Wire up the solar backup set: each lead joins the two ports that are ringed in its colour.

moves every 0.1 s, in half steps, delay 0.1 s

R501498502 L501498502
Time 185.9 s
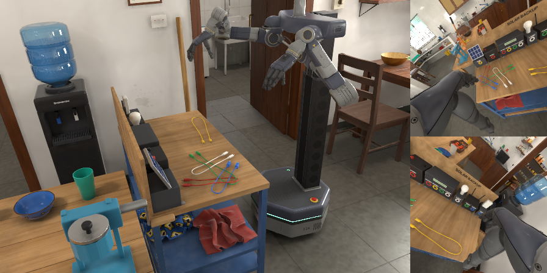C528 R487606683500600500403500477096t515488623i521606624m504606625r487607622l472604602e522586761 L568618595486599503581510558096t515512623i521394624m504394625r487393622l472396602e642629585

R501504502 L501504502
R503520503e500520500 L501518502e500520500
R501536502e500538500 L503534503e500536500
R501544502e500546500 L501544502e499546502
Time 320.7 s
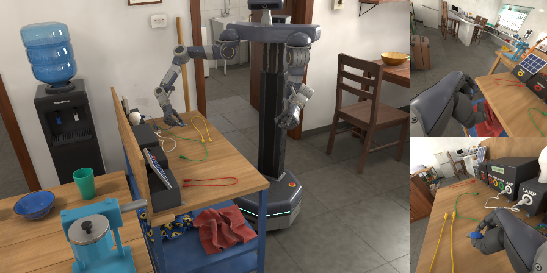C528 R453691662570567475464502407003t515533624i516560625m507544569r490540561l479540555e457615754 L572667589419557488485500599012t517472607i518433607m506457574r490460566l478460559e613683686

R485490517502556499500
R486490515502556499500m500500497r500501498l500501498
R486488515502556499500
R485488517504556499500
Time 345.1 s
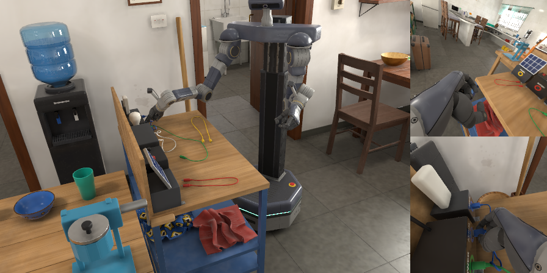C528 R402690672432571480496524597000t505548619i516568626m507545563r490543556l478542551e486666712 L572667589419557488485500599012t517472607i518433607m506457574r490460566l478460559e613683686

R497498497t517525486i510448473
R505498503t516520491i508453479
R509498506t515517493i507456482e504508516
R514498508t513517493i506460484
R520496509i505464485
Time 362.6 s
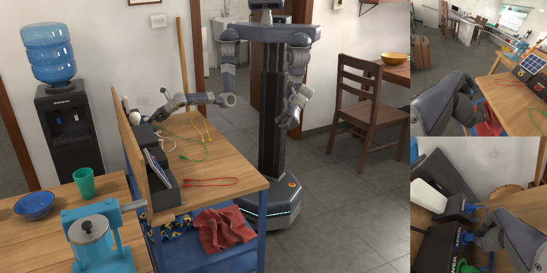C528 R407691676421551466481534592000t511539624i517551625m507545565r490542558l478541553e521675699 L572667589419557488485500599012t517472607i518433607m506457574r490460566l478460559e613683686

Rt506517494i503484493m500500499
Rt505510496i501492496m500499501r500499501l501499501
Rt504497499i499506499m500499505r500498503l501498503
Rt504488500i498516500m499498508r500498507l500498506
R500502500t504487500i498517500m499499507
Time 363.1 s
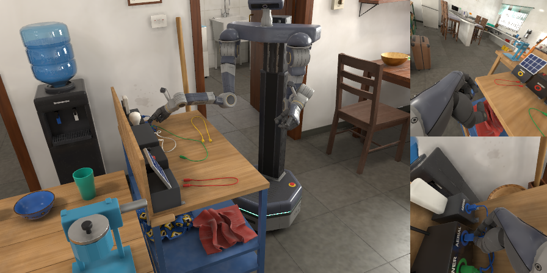C528 R407691676421551466481534592000t512538623i517553625m507544568r490541560l479540554e521675699 L572667589419557488485500599012t517472607i518433607m506457574r490460566l478460559e613683686

Rt504486501i499515500m500500505r500500504l500500504
Rt503490501i500506500r500500502
Rt500498501i500501501r500500502
hold
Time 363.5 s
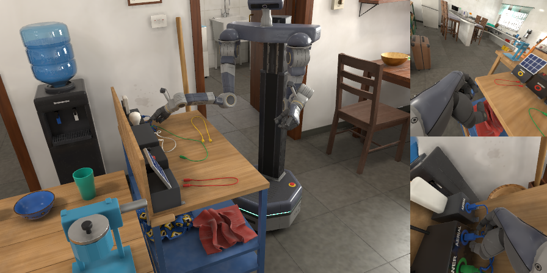C528 R407691676421551465481534592018t516523624i515569625m507543574r490540565l479539559e521675699 L572667589419557488485500599012t517472607i518433607m506457574r490460566l478460559e613683686

Rt499503500
hold
R503500503
hold
hold
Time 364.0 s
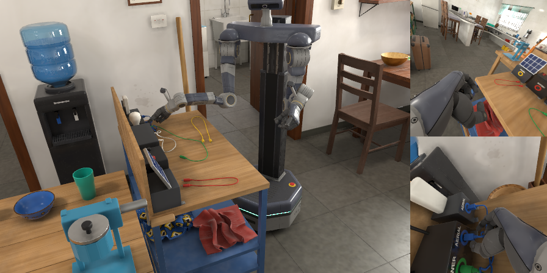C528 R407691676421551465481534592015t515525624i515568626m507543574r490540566l479539559e521675700 L572667589419557488485500599012t517472607i518433607m506457574r490460566l478460559e613683686

hold
R501498502
R503498503
hold
R501496502
R504486501
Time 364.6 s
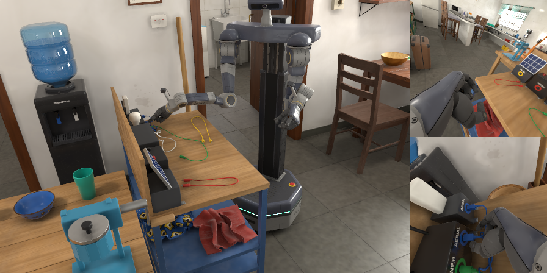C528 R407691676421551465481534592015t515525624i515568626m507543574r490540566l479539559e521675700 L572667589419557488485500599012t517472607i518433607m506457574r490460566l478460559e613683686

R508474502
R517460505
R526450511500502500500
R532462512501506496500
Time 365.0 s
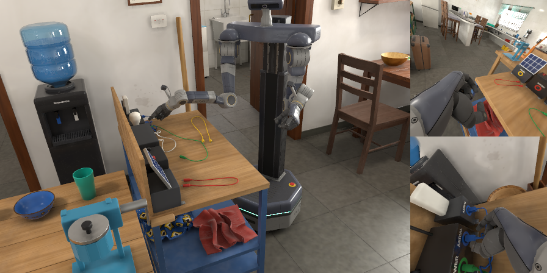C528 R409686677421551465481534592015t515525624i515568626m507543574r490540566l479539559e522675700 L572667589419557488485500599012t517472607i518433607m506457574r490460566l478460559e613683686

R530480510500510492500
R519500507501514490500
R506512502501514488500
R500510500502508492500
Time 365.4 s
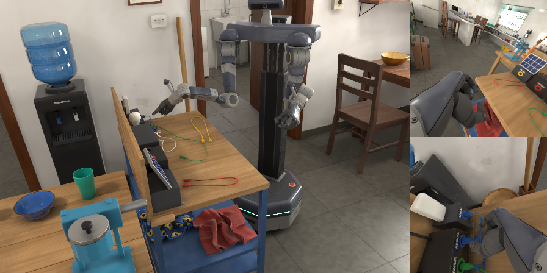C528 R415681679422555471489534593015t515525624i515568626m507543574r490540566l479539559e523674698 L572667589419557488485500599012t517472607i518433607m506457574r490460566l478460559e613683686

hold
R501500502
hold
hold
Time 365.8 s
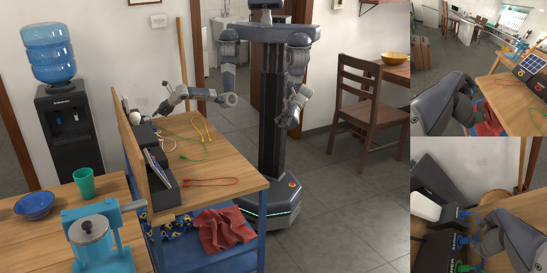C528 R415683679423558474494533594015t515525624i515568626m507543574r490540566l479539559e522673696 L572667589419557488485500599012t517472607i518433607m506457574r490460566l478460559e613683686

Rt499496501i499505501
Rt499485502i499517502
Rt500472501i500529500
Rt501468498i501531497
Rt501476496
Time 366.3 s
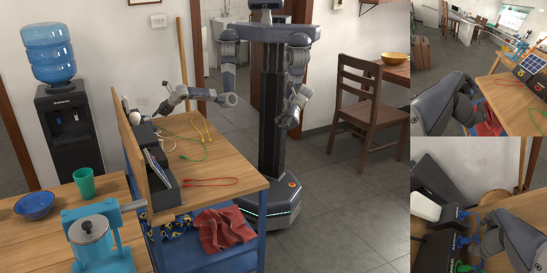C528 R415683679423558474494533594038t514511627i514585628m507543575r490540566l479539559e522673696 L572667589419557488485500599012t517472607i518433607m506457574r490460566l478460559e613683686

Rt500488497
hold
hold
hold
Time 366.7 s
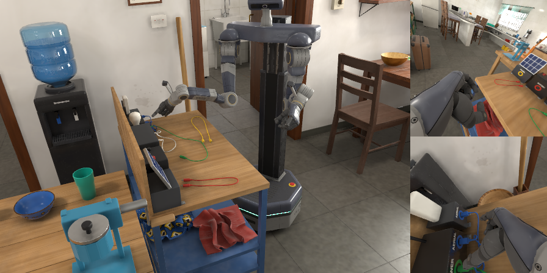C528 R415683679423558474494533594070t515488623i516603625m507543575r490540566l479539559e522673696 L572667589419557488485500599012t517472607i518433607m506457574r490460566l478460559e613683686

B501501500
B503505499
B506511498
B509517497
B511523496
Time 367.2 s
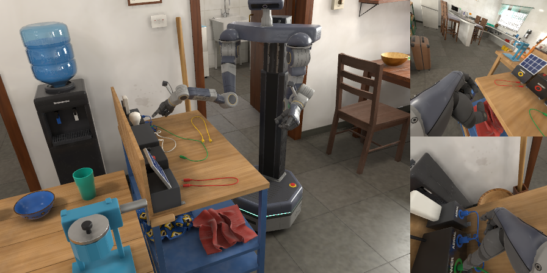C528 R415683677423558474494534594070t515488623i516603625m507543575r490540566l479539559e523673694 L572666587419557488485500599012t517472607i518433607m506457574r490460566l478460559e614683683

B514528495
B517533494
B520537494
B522541493
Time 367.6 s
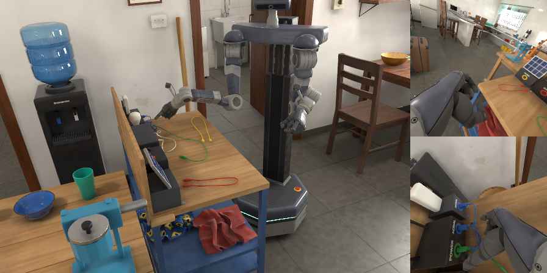C528 R421683668422558476495534594070t515488623i516603625m507543575r490540566l479539559e529673682 L576667575419557489486500599012t517472607i518433607m506457574r490460566l478460559e620683671

B525546492
B527550491
B528553491
B529556490
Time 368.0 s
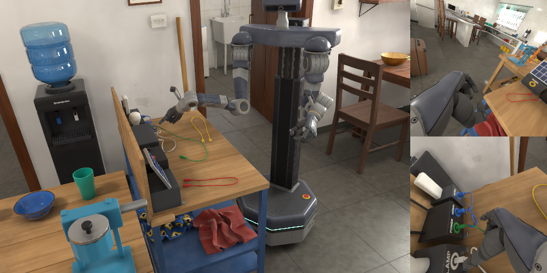C528 R428683653422558477497534594070t515488623i516603625m507543575r490540566l479539559e538673663 L582667558418557491489500599012t517472607i518433607m506457574r490460566l478460559e628683649

B531558490
B532560489
B533561489
B533563489
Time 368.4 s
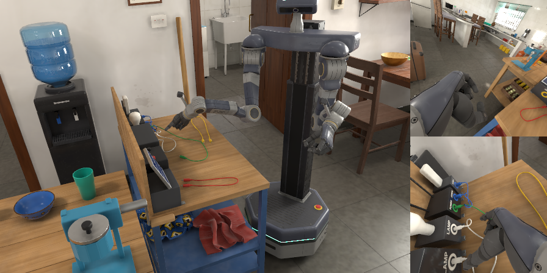C528 R440683629421558480501534594070t515488623i516603625m507543575r490540566l479539559e549673638 L590667528418557494492500600012t517472607i518433607m506457574r490460566l478460559e639683622

B534563489
B534563489
B533562489
B532561489
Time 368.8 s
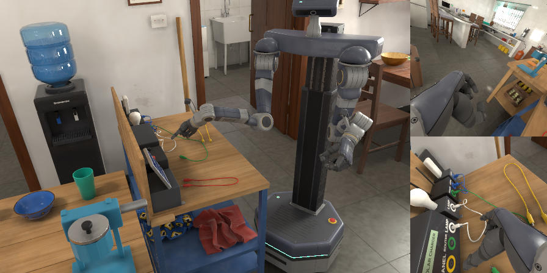C528 R451683606420558483504533594070t515488623i516603625m507543575r490540566l479539559e560673611 L597667499418557497496500600012t517472607i518433607m506457574r490460566l478460559e649683591

B532559489
B531557490
B529555491
B527552491
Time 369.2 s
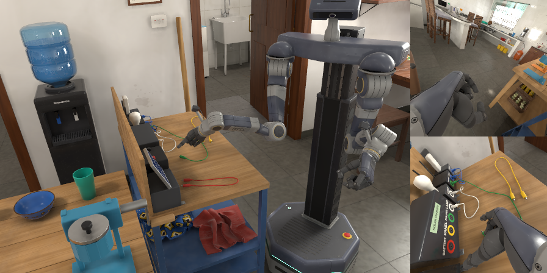C528 R459683586420558485507533594070t515488623i516603625m507543575r490540566l479539559e569673585 L602667475418557499499500600012t517472607i518433607m506457574r490460566l478460559e658683562

B526548491
B524544492
B521540493
B518536494
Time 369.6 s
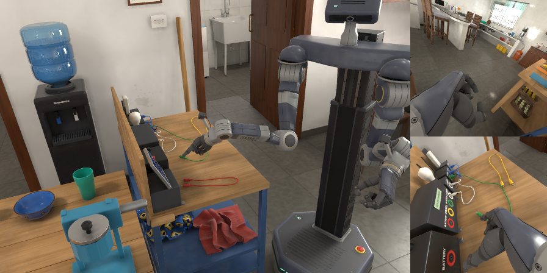C528 R468683564419558488510533594070t515488623i516603625m507543575r490540566l479539559e576673563 L607667449418557502502499600012t517472607i518433607m506457574r490460566l478460559e664683538

B516531495
B514526495
B511520496
B507515497
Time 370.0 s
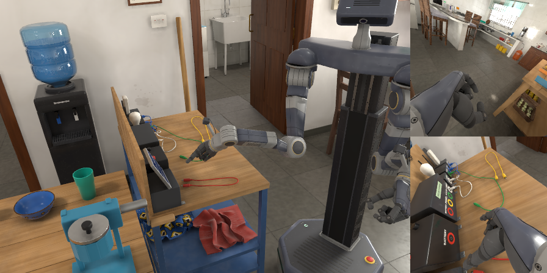C528 R472683551419558489511533594070t515488623i516603625m507543575r490540566l479539559e581673549 L610667434418557503503499600012t517472607i518433607m506457574r490460566l478460559e668683522

B504509499
hold
hold
hold
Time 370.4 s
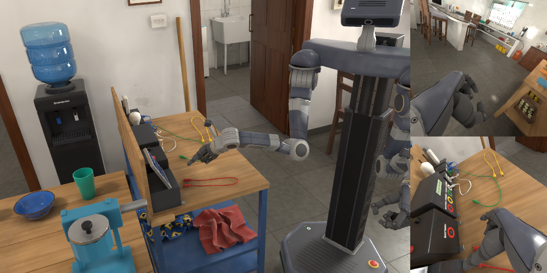C528 R474683548419558490512533594070t515488623i516603625m507543575r490540566l479539559e582673544 L611667430418557503504499600012t517472607i518433607m506457574r490460566l478460559e669683518

hold
hold
hold
hold
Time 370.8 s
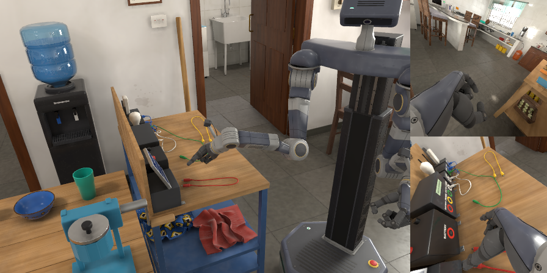C528 R473683548419558489512533594070t515488623i516603625m507543575r490540566l479539559e582673545 L610667430418557503504500600012t517472607i518433607m506457574r490460566l478460559e669683518

hold
R498500514502506499500t500504501i499496501
R497500526507512498500t500512501i499488501
R495502534509514496500t500512501i500488500
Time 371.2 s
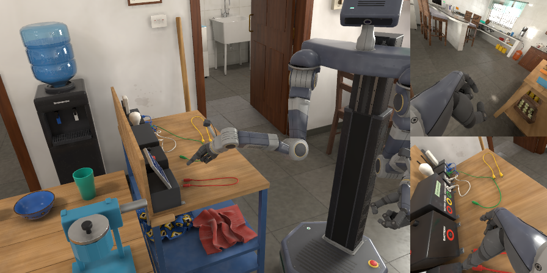C528 R473683550419559493515532594067t515490624i515600625m507543575r490540566l479539559e581673544 L610667430418557503504500600012t517472607i518433607m506457574r490460566l478460559e669683518

R494504540510516494500t500512499i500492499
R492504547510520492500t500510493i500491489
R490504553511522488500t500512486i501488482
R489506559511522482500t501511484i501490484
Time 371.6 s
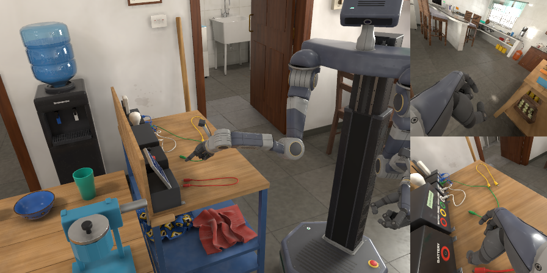C528 R471684560423563508529523593042t515507621i515584620m507543575r490540566l479539559e577671543 L610667430418557503504500600012t517472607i518433607m506457574r490460566l478460559e669683518

R489508559508520477500t501511488i501491491
R490508555505518474500t501513494i501490498
R489508549501514473500i502490500
R491510543498510475500t501509499i501495500
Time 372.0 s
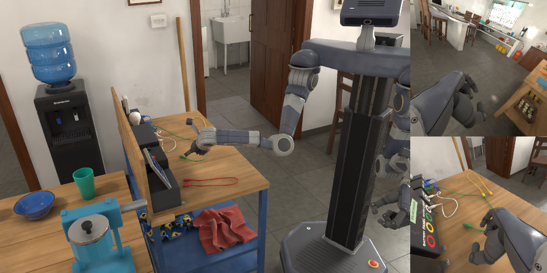C528 R469687573437575522545512588020t516521607i517571608m507543575r490540566l479539559e566665541 L610667430418557503504500600012t517472607i518433607m506457574r490460566l478460559e669683518

R492510537496508476500t500500501i500499500
R491514533498506477500t500499499i500496498m500500498r500500498l500500499
R490518530497506479500t500499500i500498500m499500500r499500500l500500501
R491522527496504482500t500502499i500500501
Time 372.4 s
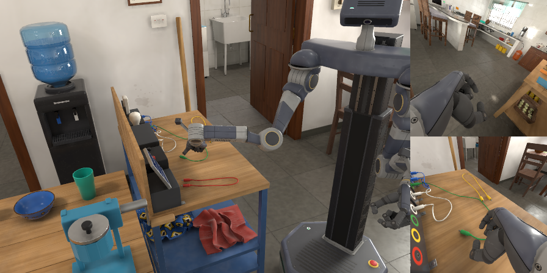C528 R467690581454585524552504585015t517525606i517566607m507543574r490540565l479539559e555659542 L610667430418557503504500600012t517472607i518433607m506457574r490460566l478460559e669683518

R492524523497504487500t500504499i500497499m500500499r500500499l500500499
R492524516498502491500t501502500i500500501m500501500r501500500l501500500
R493524513499502496500t501503500i501496499m500500499r500500499l500500499
R496520509501500498500t501500501i500501501m500500501r500500501l500500501
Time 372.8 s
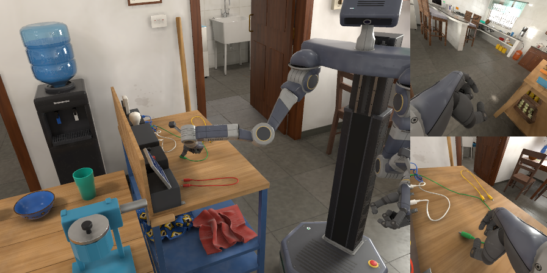C528 R465696585462590524554501584011t517528606i518565608m506544573r490540565l479539559e548655546 L610667430418557503504500600012t517472607i518433607m506457574r490460566l478460559e669683518

R497514505
R499508502500500500500
Rt499500500
R502498501
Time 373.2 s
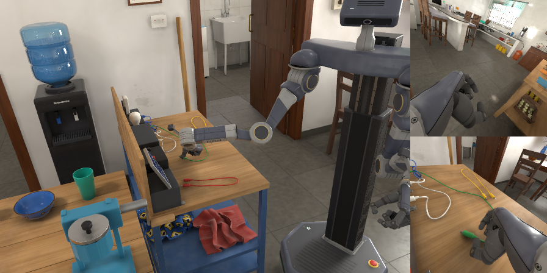C528 R464699586463590524554500584011t518528606i518565608m506543574r490540566l478539560e546655548 L610667430418557503504500600012t517472607i518433607m506457574r490460566l478460559e669683518

hold
R501498502
R492506506
R485514510
R482516512
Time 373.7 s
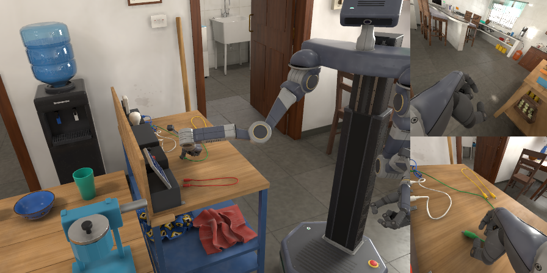C528 R463700587463590524555500584011t517528606i518565608m506543574r490540566l478539560e545654548 L610667430418557503504500600012t517472607i518433607m506457574r490460566l478460559e669683518

R485516510
R492514506
R499514502
R502512501
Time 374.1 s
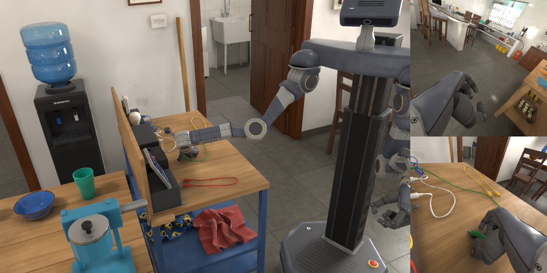C528 R460704588463590524555500584011t517528606i518565608m506543574r490540566l478539560e542652552 L610667430418557503504500600012t517472607i518433607m506457574r490460566l478460559e669683518

R504510501
hold
hold
R502500501t500505500i500495500
hold
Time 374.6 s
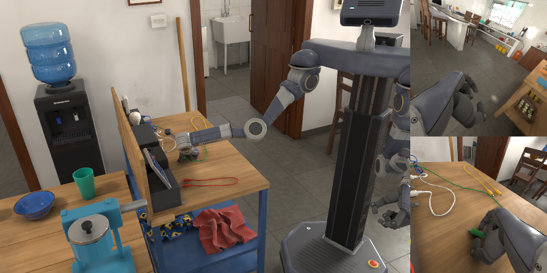C528 R460705588463590524554500584011t517528606i518565608m506543574r490540566l478539560e541652552 L610667430418557503504500600012t517472607i518433607m506457574r490460566l478460559e669683518

Ri500495500
Ri501495500
Rt500501500i501495500
Rt500502500i501495500
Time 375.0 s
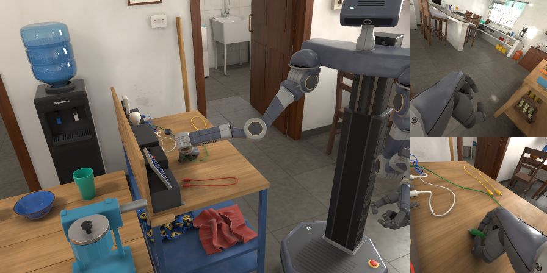C528 R460706588463590524554500584003t518533606i518559608m506543574r490540566l478539560e541652552 L610667430418557503504500600012t517472607i518433607m506457574r490460566l478460559e669683518

Rt500501499i500497498
R502498501t501510495i502490494m500500498r500500497l501500498
R502486501t502517490i503484489m500500497
R501470504500496500500t502514492i503487492m500500497r500500497l501500497
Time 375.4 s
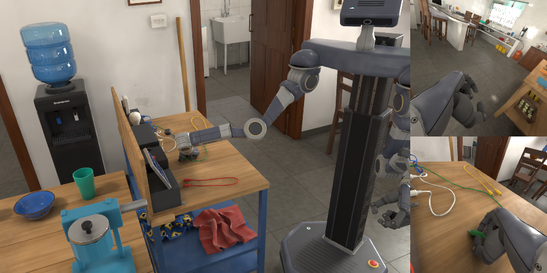C528 R460705588463590524554500584001t518534606i519556607m506543573r490540565l479539559e541652552 L610667430418557503504500600012t517472607i518433607m506457574r490460566l478460559e669683518

R495450511500488500500t501512495i501490495m500500497r500500497l501500497e508498484
R489438518500480500500t501509496i501492496m500500497r500500497
R482436528500468500500m500500497r500500497l500500498
R474442537501458498500m500500497r500500497l500500498
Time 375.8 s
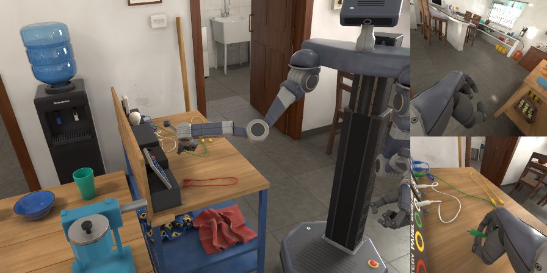C528 R458694591461590519544500590000t517534606i519556607m506543569r490540561l479539556e543652549 L610667430418557503504500600012t517472607i518433607m506457574r490460566l478460559e669682518

R470454542501452498500
R470468544501450498500m500500497r500501497l500501498
R470484544501450498500t501511494i502489495m500500497l500501498
R471498540501452498500i502490495
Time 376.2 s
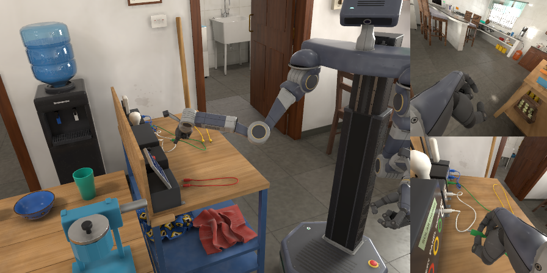C528 R451686600458591504509500600000t517534606i519556607m506544566r491541558l479540553e545655551 L610667430418557503504500600012t517472607i518433607m506457574r490460566l478460559e669682518

R472510536500458500500t502512493i503489494m500501498r499501499l500501499
R472518530500462500500t502515492i503487492l500501499
R468524520500470500500t503517490i501485490m500501499r499501499
R466528510500478500500t504519488i497485489r500501499l500501499
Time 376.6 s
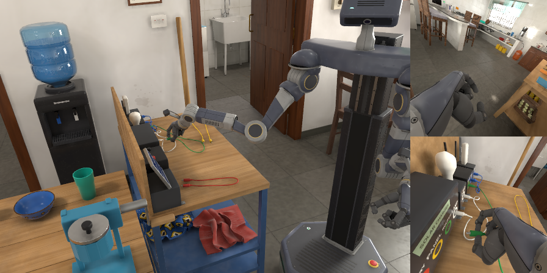C528 R444689607460591491478500598000t516535606i522555607m506544563r490542557l478541552e543657557 L610667430418557503504500600012t517472607i518433607m506457574r490460566l478460559e669682518

R471526501500486500500t504520487i502482488r500502499
R478520496500494500500i504482488
R488510497t503518489i503483489
Rt502514492i502487492m500501499r500501499l500500499
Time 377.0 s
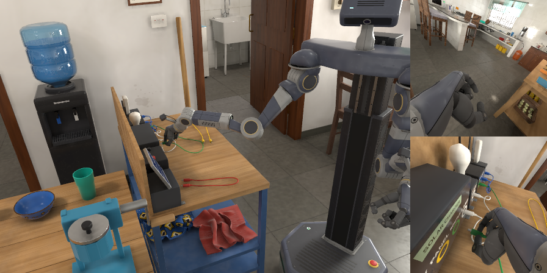C528 R437694607462591488470500595000t518535606i519556607m506545563r490543556l478542551e540655561 L610667430418557503504500600012t517472607i518433607m506457574r490460566l478460559e669682518

Rt502509495i502491495m500501498
Ri501492495m500500499
hold
Rm500500501l501500501
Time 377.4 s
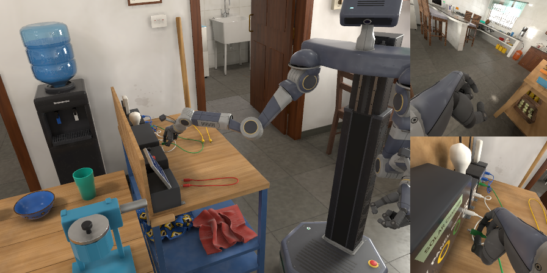C528 R437695607461591488470500595001t518535606i519556608m506545562r490544555l478542550e540655562 L610667430418557503504500600012t517472607i518433607m506457574r490460566l478460559e669682518

R504498499
hold
hold
hold
R489500495500492500500t501511495i502490495r500499500
